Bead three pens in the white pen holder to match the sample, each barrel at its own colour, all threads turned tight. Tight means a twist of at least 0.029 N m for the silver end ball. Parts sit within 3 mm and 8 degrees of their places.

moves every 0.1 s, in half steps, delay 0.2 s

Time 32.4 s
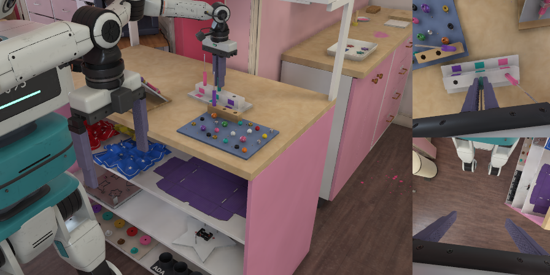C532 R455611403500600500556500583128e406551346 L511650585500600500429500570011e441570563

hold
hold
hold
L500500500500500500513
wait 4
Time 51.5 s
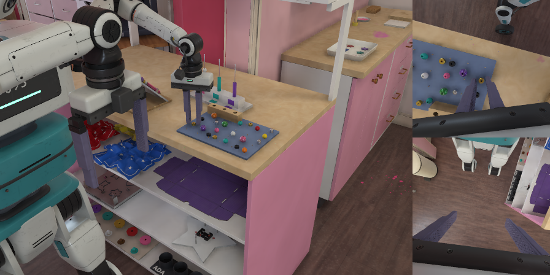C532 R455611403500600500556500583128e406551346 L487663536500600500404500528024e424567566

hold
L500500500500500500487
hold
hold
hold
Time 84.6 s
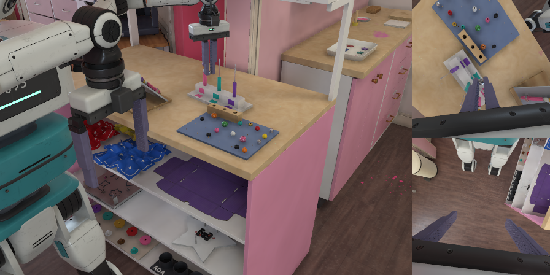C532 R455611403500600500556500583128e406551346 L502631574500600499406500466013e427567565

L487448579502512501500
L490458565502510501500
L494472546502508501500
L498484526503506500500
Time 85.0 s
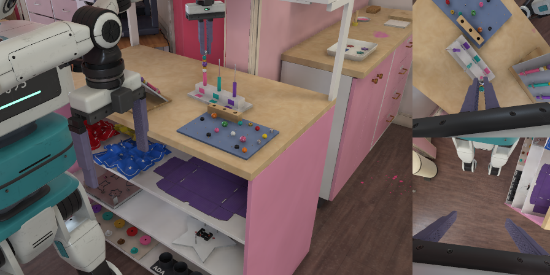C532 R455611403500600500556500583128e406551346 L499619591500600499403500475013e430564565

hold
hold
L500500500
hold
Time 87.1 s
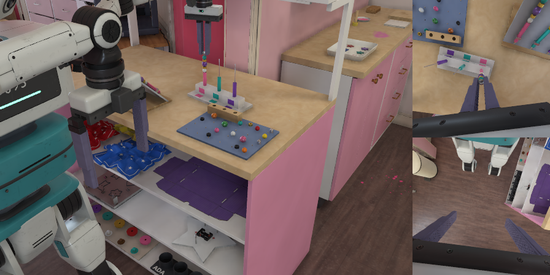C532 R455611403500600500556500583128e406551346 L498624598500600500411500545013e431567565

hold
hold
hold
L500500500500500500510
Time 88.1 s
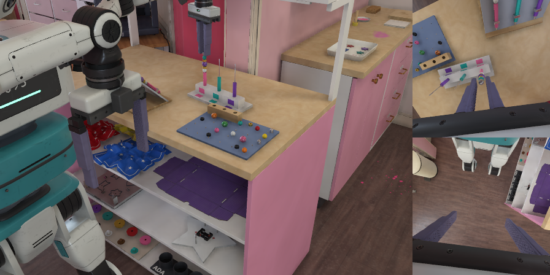C532 R455611403500600500556500583128e406551346 L498624598500600500439500579021e431568565

L500500500500440500500
L500500500500414500500e500502500
L500500500500406500500
L501500498500406500500
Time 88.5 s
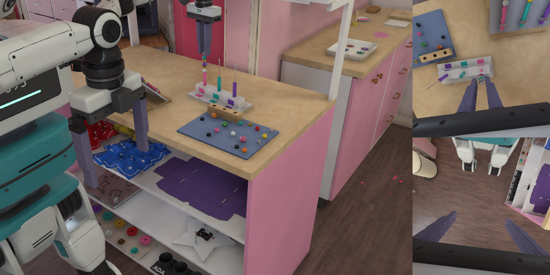C532 R455611403500600500556500583128e406551346 L498624598500600500424500565021e431567565

L500500500500404500500
L500500500500404500500e500500500
L499500502500404500500
L500500500500406500500
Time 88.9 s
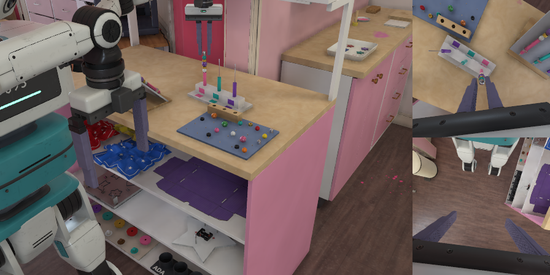C532 R455611403500600500556500583128e406551346 L498624598500600500400500499021e431566565

L500500500500406500500
L500500500500404500500e498498499
L500500500500404500500
L500500500500426500500
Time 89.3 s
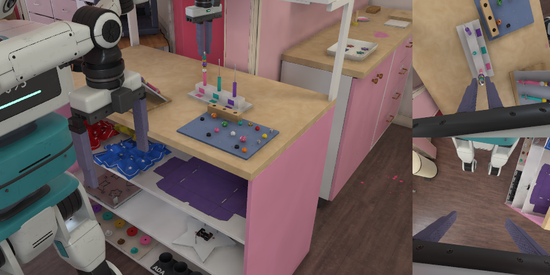C532 R455611403500600500556500583128e406551346 L498624598500600500426500433021e431566565

L500500500501466498500
L500500500501492498500
hold
hold
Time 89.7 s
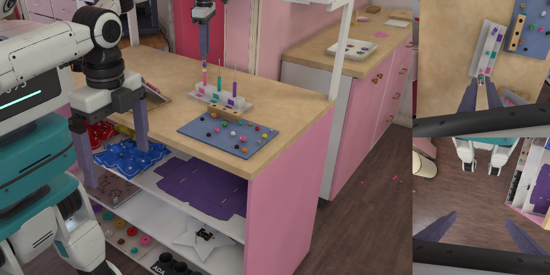C532 R455611403500600500556500583128e406551346 L498624598500600500469500405021e431565565

L500500500500500500488
hold
hold
hold
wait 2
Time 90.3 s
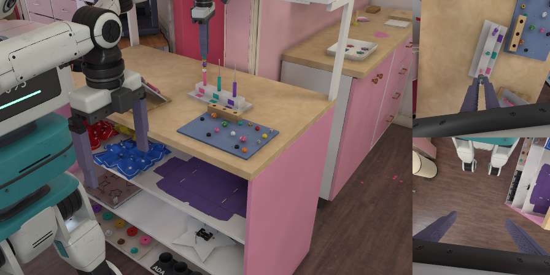C532 R455611403500600500556500583128e406551346 L498624598500600500469500405013e431565565

L500500500500522500500
L500500500500560500500
L500500500500586500500e500512503
L500500500500594500500
L500500500500596500500
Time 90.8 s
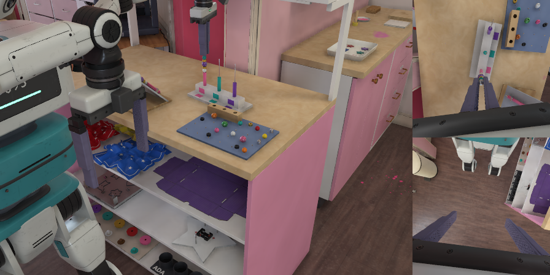C532 R455611403500600500556500583128e406551346 L498624598500600500450500413013e431565565

L500500500502596501500
L500500500502596501500
L500500500500596500500
L500500500499596502500e503508500
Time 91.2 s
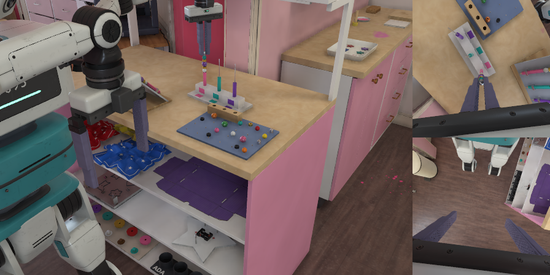C532 R455611403500600500556500583128e406551346 L498624598500600500405500468013e431566565

L500500500500594500500
L502500501500594500500
L500500500500596500500
L501500498500574500500
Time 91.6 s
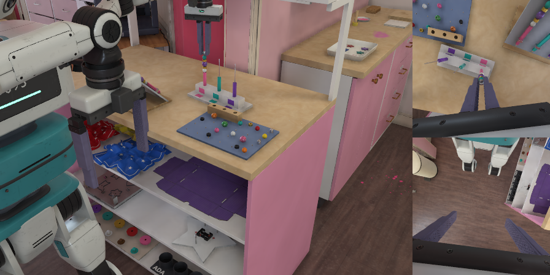C532 R455611403500600500556500583128e406551346 L498624598500600500408500539013e431567565

L501500498500536500500
hold
L500500500
hold
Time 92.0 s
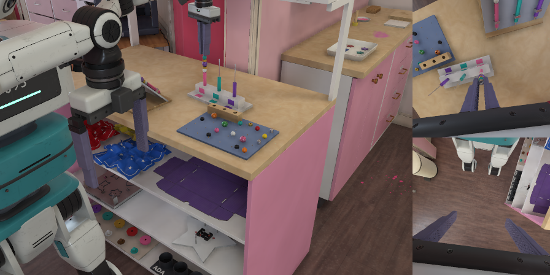C532 R455611403500600500556500583128e406551346 L498624598500600500439500579013e431567565

L500500500500500500510
L500500500500500500508
hold
hold
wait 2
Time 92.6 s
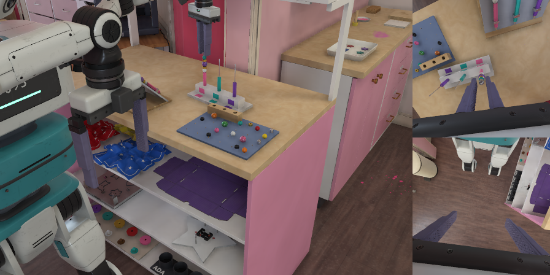C532 R455611403500600500556500583128e406551346 L498624598500600500440500580023e431567565

L500500500500478500500e502506501
L500500500500440500500
L500500500500414500500
L500500500500406500500
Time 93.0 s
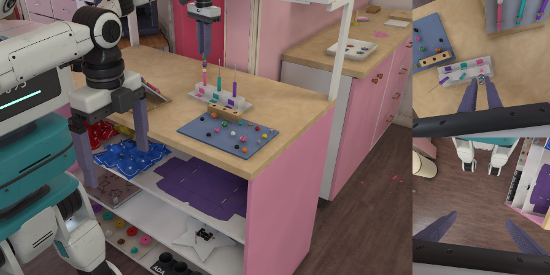C532 R455611403500600500556500583128e406551346 L498624598500600500430500571021e431568565

L500500500500404500500e500500500
L500500500500404500500
L500500500500404500500
L500500500500404500500
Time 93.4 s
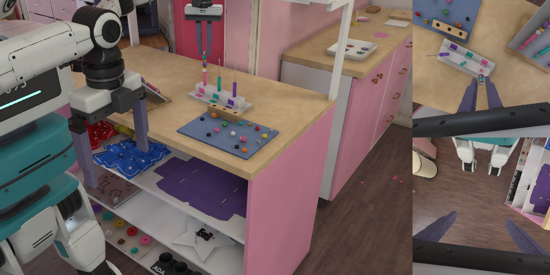C532 R455611403500600500556500583128e406551346 L498624598500600500400500508021e431567565

L500500500500404500500e500500500
L500500500500406500500
L500500500500406500500
L499500502501404498500
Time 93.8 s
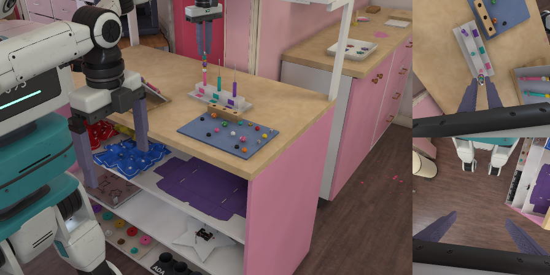C532 R455611403500600500556500583128e406551346 L498624598500600500420500440021e431566565

L500500500501426498500
L500500500500464500500
hold
hold
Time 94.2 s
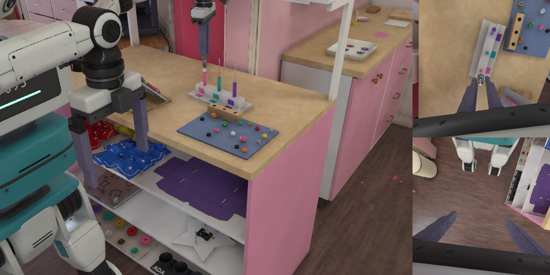C532 R455611403500600500556500583128e406551346 L498624598500600500468500405021e431565565

L500500500500502500488
hold
hold
hold
L500500500500506500500
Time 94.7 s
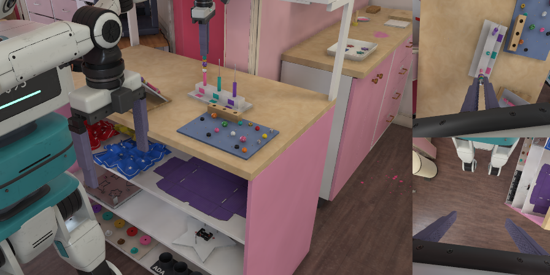C532 R455611403500600500556500583128e406551346 L498624598500600500469500405012e431565564

L500500500500540500500e499510502
L500500500500576500500
L500500500500592500500
L500500500500594500500
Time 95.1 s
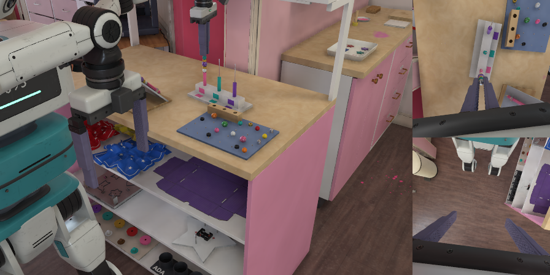C532 R455611403500600500556500583128e406551346 L498624598500600500450500414012e431566565

L500500500500596500500
L500500500500596500500e503506502
L500500500500596500500
L500500500500596500500
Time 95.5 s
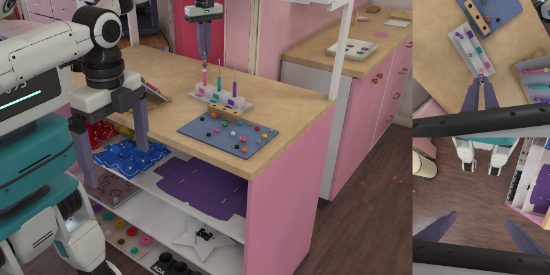C532 R455611403500600500556500583128e406551346 L498624598500600500405500468012e431566565

L500500500500594500500
L500500500500594500500e502508501
L501500498500596500500
L501500498500590500500
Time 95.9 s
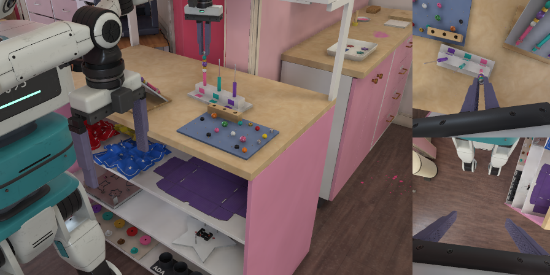C532 R455611403500600500556500583128e406551346 L498624598500600500408500539012e431567565

L500500500500556500500
hold
hold
hold
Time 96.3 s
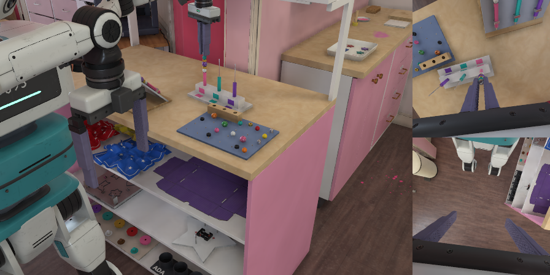C532 R455611403500600500556500583128e406551346 L498624598500600500439500580012e431568565

L500500500500500500510
L500500500500500500509
hold
hold
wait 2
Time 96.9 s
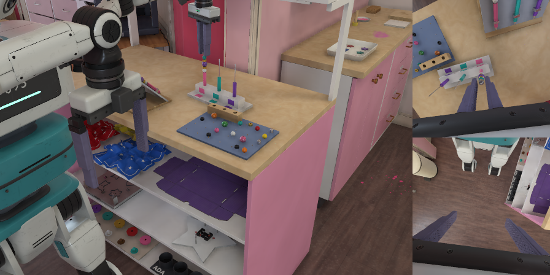C532 R455611403500600500556500583128e406551346 L498624598500600500439500580022e431568565

L500500500500478500500
L500500500500440500500
L500500500500414500500e502504501
L500500500500406500500
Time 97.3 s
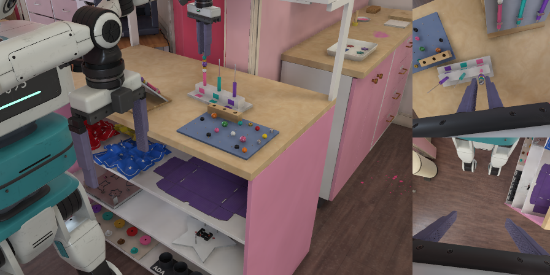C532 R455611403500600500556500583128e406551346 L498624598500600500430500571021e431568565

L501500498500404500500
L500500500500404500500
L500500500500406500500
L500500500500406500500e498498499
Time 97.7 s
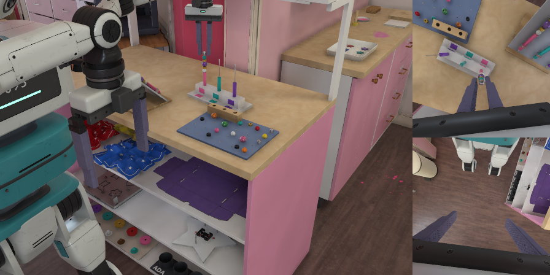C532 R455611403500600500556500583128e406551346 L498624598500600500400500508021e431567565

L500500500500404500500
L500500500501404498500
L500500500501404498500e499498502
L500500500498404499500
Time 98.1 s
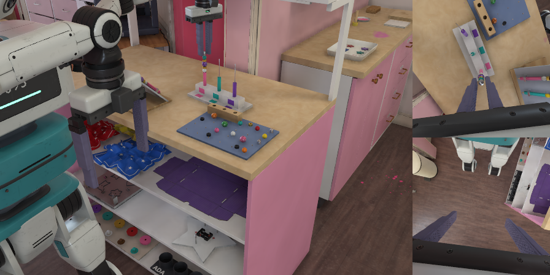C532 R455611403500600500556500583128e406551346 L498624598500600500420500440021e431566565

L500500500498426499500
L500500500500466500500
hold
hold
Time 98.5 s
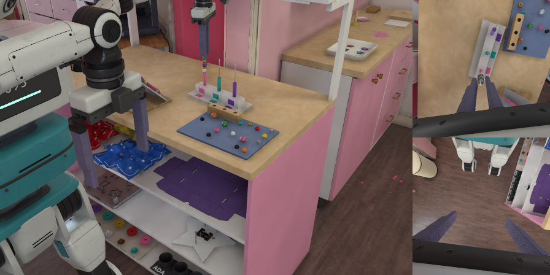C532 R455611403500600500556500583128e406551346 L498624598500600500468500405021e431565565

hold
L500500500500500500488
hold
hold
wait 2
